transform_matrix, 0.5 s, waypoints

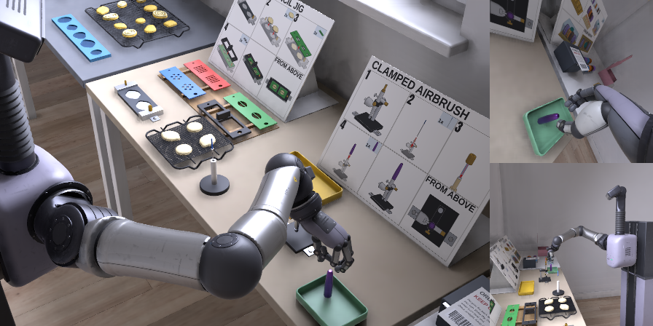R 442 -374 99, -1 -3 -100, 23 -97 2, 25, tips 12 21 104, 19 58 105, 6 59 105, -8 34 55. Base. Camera -240 -892 972, 53 59 -61, 74 -68 -1
matrix: 0.973 0.232 -0.012 0.442 0.232 -0.972 -0.026 -0.374 -0.018 0.022 -1.000 0.099; gripper: 0.025; thumb: 0.012 0.021 0.104; index: 0.019 0.058 0.105; middle: 0.006 0.059 0.105; ring: -0.008 0.034 0.055
base: 0.000 0.000 0.000

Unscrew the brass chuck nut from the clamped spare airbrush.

matrix: 0.951 -0.308 0.002 0.473 -0.308 -0.951 0.000 -0.311 0.002 -0.001 -1.000 0.194; gripper: 0.019; thumb: 0.013 0.026 0.103; index: 0.019 0.057 0.105; middle: 0.006 0.055 0.104
